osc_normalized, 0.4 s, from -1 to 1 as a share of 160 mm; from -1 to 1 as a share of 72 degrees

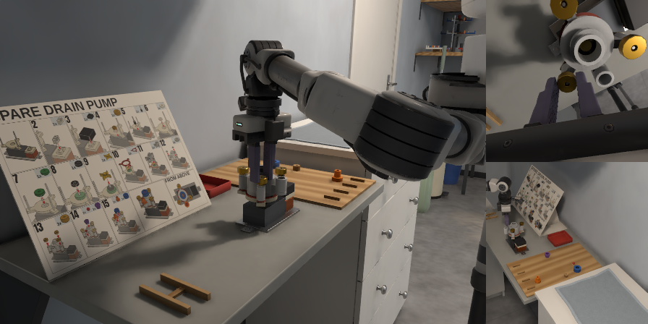R 604 64 122, 1 0 -100, -59 -80 0, 23. Base. Camera 419 858 363, 26 -93 -26, -96 -27 1

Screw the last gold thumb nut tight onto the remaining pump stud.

[0.000, -0.001, 0.014, -0.001, 0.000, 0.089, 0.30, 0.000, 0.000, 0.000]
